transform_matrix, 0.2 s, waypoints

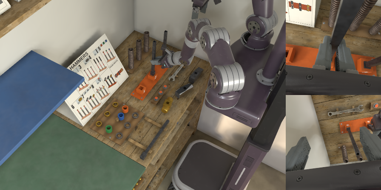R 379 -281 392, 0 0 -100, 0 100 0, 94. L 521 -89 150, 82 0 -57, 0 -100 0, 14. Base. Camera -85 1026 1452, 32 -53 -79, -85 -53 1
right matrix: -1.000 0.000 -0.003 0.379 0.000 1.000 0.002 -0.281 0.003 0.002 -1.000 0.392; gripper: 0.094
left matrix: 0.569 -0.005 0.822 0.521 -0.002 -1.000 -0.004 -0.089 0.822 0.000 -0.569 0.150; gripper: 0.014
base: 0.000 0.000 0.000

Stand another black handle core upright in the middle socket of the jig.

right matrix: -1.000 0.000 -0.001 0.379 0.000 1.000 0.001 -0.280 0.001 0.001 -1.000 0.392
left matrix: 0.564 -0.005 0.826 0.521 -0.001 -1.000 -0.006 -0.089 0.826 0.003 -0.564 0.149; gripper: 0.000
